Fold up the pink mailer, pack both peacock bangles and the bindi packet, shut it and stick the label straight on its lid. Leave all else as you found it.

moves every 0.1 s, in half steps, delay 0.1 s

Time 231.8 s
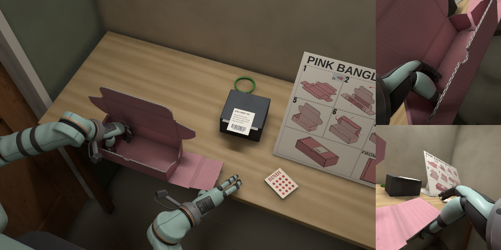C556 R510730359529564571587452508081t512489603i518589604m503590605e482731255 L440736392500600500430500429036t513485605i518436606m503436606e352709365

R471432518494508511500e494504563 Li501499500m500501500
R457438528494508511500t502501501e490502579 Lt500499500
R446444537494510513500e485496594
R441456550492510512500e482488604
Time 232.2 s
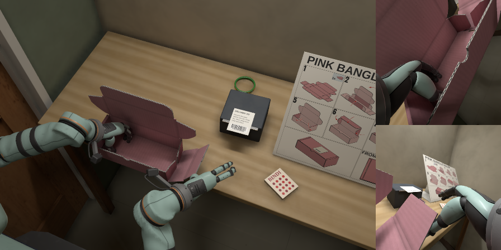C556 R504718363527569567591459505081t512489603i518589604m503590605e481731266 L440736392500600500430500429036t513485605i518435606m503436606e352709365

R444472555492508510500t502501500e472486596
R465484535496506507500t502500500e476490558 Lt500499500
Rt502499500e491496520 Lt500499499i500500499
R499496502t502498500
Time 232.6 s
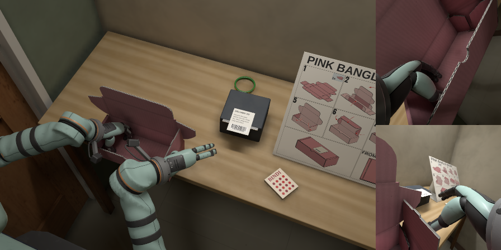C556 R493712373526574561594466501081t513492604i518589604m503590605e476729285 L440736392500600500430500429036t513485605i518435606m503437605e352709365

Rt502498499 Lm501500500
R497494501501500503500t500505501i500498501m500497500 Li500501500
R489474513504502512500t499511501i500492501m500491500 Lt500497500m500501500
R481456525507504523500t499513501i500488501m500488500e472484552 Lt500493500i499504500m500502500
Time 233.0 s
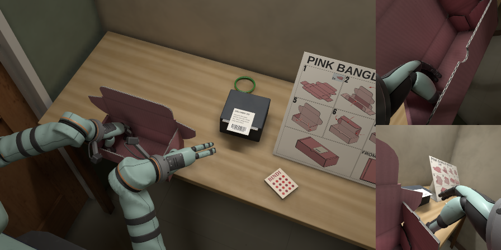C556 R493711373525574562594467501081t514492604i518589604m503589605e476729286 L440736392500600500430500429037t513485604i518435605m504437605e352709365

R473474525508504526500t500505500i500488500m500488500e483484545 Lt501488499i499507500m500504500
R470502520508502526500t500502500i500496500m500495500e487492521
R470516515506500525500t500499500m500499500e490496509
R470522515505500523500t501507500i500497500m500498500e494498504 Lt500494499m500499500
